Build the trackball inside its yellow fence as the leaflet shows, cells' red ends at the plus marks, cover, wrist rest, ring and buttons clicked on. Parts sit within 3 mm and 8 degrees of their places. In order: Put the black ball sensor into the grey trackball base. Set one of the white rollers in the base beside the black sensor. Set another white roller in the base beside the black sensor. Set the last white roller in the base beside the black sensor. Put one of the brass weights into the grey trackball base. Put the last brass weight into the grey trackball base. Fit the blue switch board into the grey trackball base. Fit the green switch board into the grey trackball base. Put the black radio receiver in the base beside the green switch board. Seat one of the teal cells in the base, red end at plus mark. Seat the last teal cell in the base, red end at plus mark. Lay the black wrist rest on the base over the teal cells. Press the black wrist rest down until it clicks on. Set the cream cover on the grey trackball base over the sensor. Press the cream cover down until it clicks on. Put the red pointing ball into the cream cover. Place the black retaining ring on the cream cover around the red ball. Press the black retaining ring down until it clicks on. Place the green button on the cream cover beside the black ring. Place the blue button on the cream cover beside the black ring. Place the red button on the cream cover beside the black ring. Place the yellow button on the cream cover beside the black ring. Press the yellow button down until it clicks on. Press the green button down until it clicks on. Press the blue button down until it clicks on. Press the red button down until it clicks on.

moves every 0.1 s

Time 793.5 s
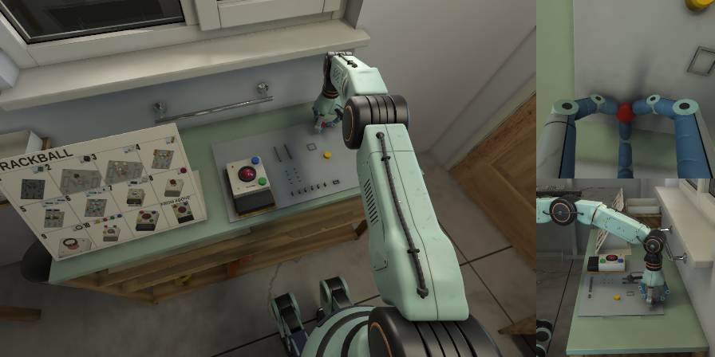C557 R554669424500600500400500500022t500481632i516509632m484509632e554584340 E483557

R485487490500497500500
R472487481500495500500
R460488473500493500500
R453488468500491500500
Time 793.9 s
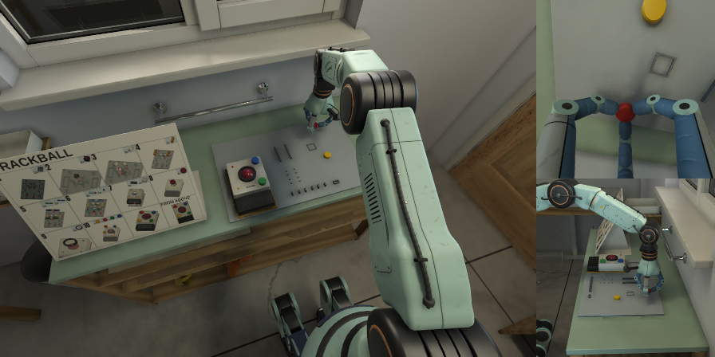C557 R545664418500600500400500494022t500481632i516509632m484509632e548568336 E483557

R451489467500491500500
R451490466500491500500
R451490466499491500500
R451490466499491500500
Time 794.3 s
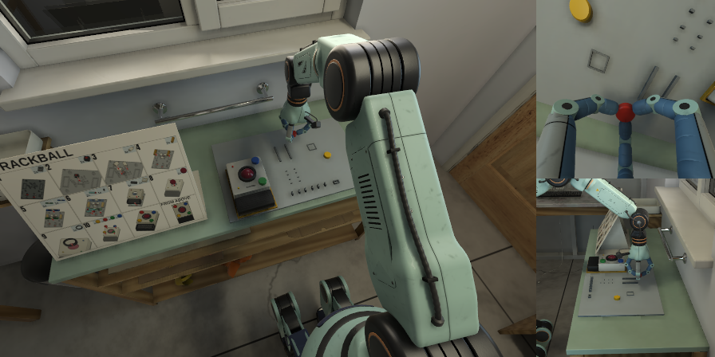C557 R524659402500600501402500480022t500481632i516509632m484509632e537552327 E483557

R451491467499490500500
R450491466499490500500
R450492466500491500500
R450495466500491500500
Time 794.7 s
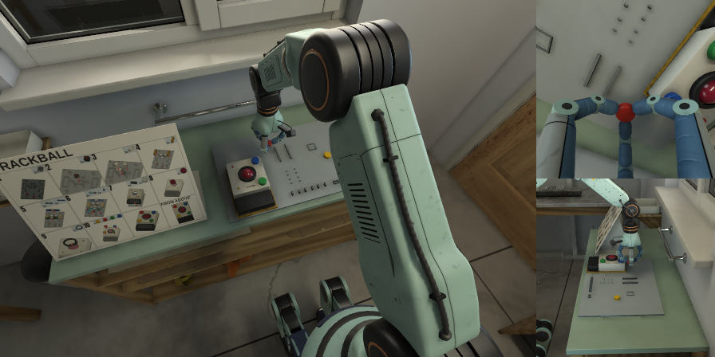C557 R499655385501600501406501465022t500481632i516510632m484509632e528544319 E483557

R451499467499491501500
R452502468499491501500
R457503470499492500500
R469504478500494500500
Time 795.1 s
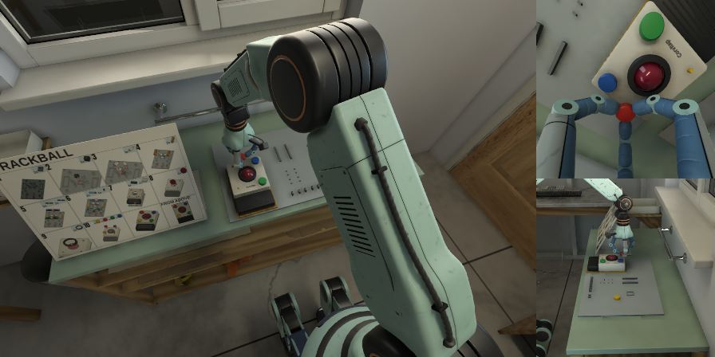C557 R481655372500600500411500454022t500481632i516510632m484509632e518542313 E483557

R481505487500496500500
R491504494
R497503498
R500502500
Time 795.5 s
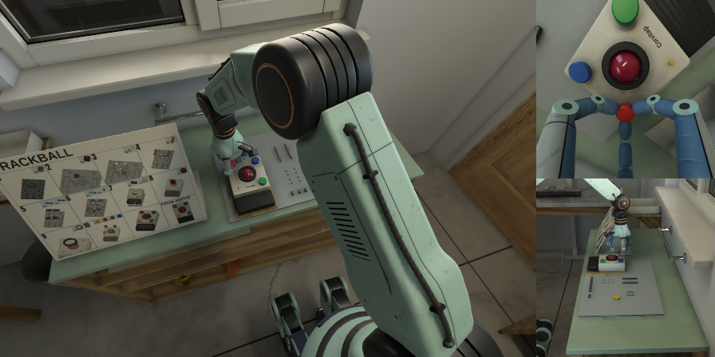C557 R474657367501600500414501450022t500481632i516510632m484509632e515543311 E483557

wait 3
Ri496497498
hold
hold
R500504500
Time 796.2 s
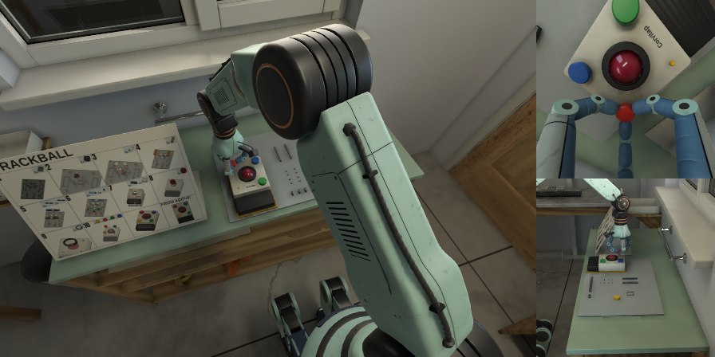C557 R474657367500600500414501450022t500481632i516509632m484509632e515543312 E483557

R500508499
R500508499
R500505500
hold
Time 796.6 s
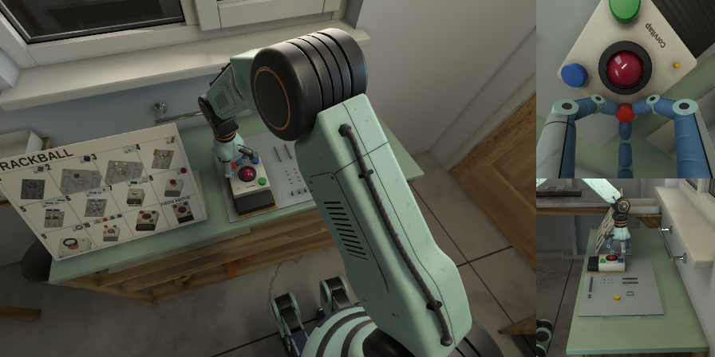C557 R474660367501600500414501450022t500481632i516509632m484509632e515544312 E483557

R501501500
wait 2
Rt500502499i498498499m503498499
Rt500501500i499499500m501499500
Rt500499500i501501500m499501500
Rt500496500i503502500m497502500
Rt500494500i505502500m496503500
